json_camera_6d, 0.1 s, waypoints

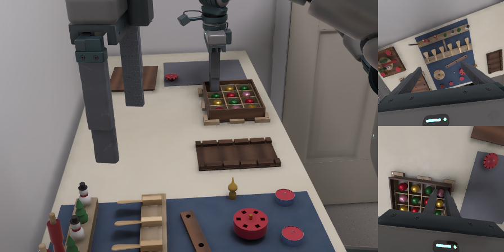R 72 -118 1311, 2 88 48, -6 -48 88, 24. L -81 -6 558, 3 88 48, 12 -48 87, 128. Base. Camera 563, -3 -88 -48
{"right": {"position": [0.072, -0.118, 1.311], "rotation": [-0.998, 0.052, -0.044, -0.063, -0.476, 0.877], "gripper": 0.024}, "left": {"position": [-0.081, -0.006, 0.558], "rotation": [-0.993, -0.031, 0.115, 0.116, -0.479, 0.870], "gripper": 0.128}, "base": [0.000, 0.000, 0.000]}

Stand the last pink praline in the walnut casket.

{"right": {"position": [0.072, -0.118, 1.310], "rotation": [-0.998, 0.054, -0.043, -0.063, -0.478, 0.876], "gripper": 0.027}, "left": {"position": [-0.081, -0.006, 0.558], "rotation": [-0.993, -0.032, 0.114, 0.116, -0.479, 0.870], "gripper": 0.128}, "base": [0.000, 0.000, 0.000]}
